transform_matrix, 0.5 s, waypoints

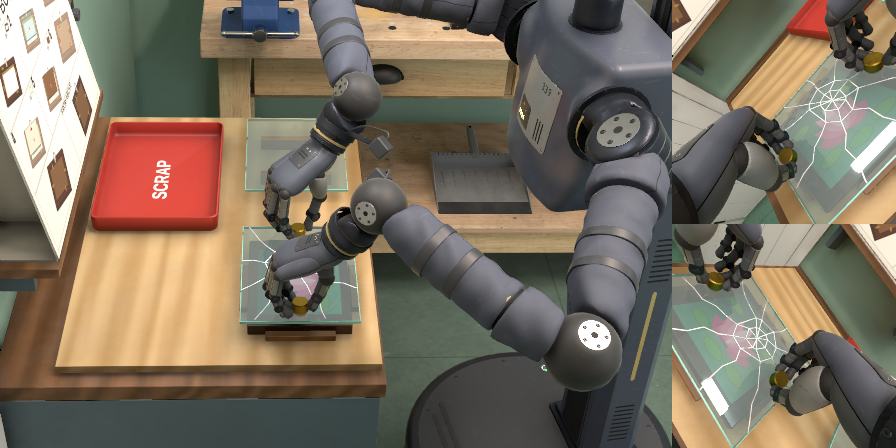R 505 55 68, 0 -1 -100, 95 31 -1, 16, tips 15 31 124, 21 63 126, 4 61 124, -13 58 122, -28 60 109. L 531 229 68, 0 0 -100, -90 43 0, 16, tips 14 -32 124, 22 -62 126, 4 -63 125, -13 -58 122, -27 -60 109. Base. Camera 754 1415 1092, -18 -79 -59, -98 20 3
right matrix: -0.314 0.949 -0.003 0.505 0.949 0.314 -0.007 0.055 -0.006 -0.005 -1.000 0.068; gripper: 0.016; thumb: 0.015 0.031 0.124; index: 0.021 0.063 0.126; middle: 0.004 0.061 0.124; ring: -0.013 0.058 0.122; little: -0.028 0.060 0.109
left matrix: -0.426 -0.905 -0.004 0.531 -0.905 0.426 -0.001 0.229 0.002 0.004 -1.000 0.068; gripper: 0.016; thumb: 0.014 -0.032 0.124; index: 0.022 -0.062 0.126; middle: 0.004 -0.063 0.125; ring: -0.013 -0.058 0.122; little: -0.027 -0.060 0.109
base: 0.000 0.000 0.000

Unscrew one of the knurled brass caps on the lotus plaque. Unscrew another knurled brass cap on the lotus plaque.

right matrix: -0.897 0.443 -0.002 0.506 0.443 0.897 0.002 0.054 0.002 0.001 -1.000 0.069; gripper: 0.002; thumb: 0.015 0.037 0.123; index: 0.021 0.060 0.125; middle: 0.005 0.059 0.124; little: -0.027 0.060 0.109
left matrix: 0.334 -0.943 0.001 0.532 -0.943 -0.334 0.004 0.229 -0.004 -0.002 -1.000 0.069; gripper: 0.001; thumb: 0.015 -0.038 0.122; index: 0.022 -0.059 0.124; middle: 0.004 -0.061 0.124; ring: -0.013 -0.059 0.122
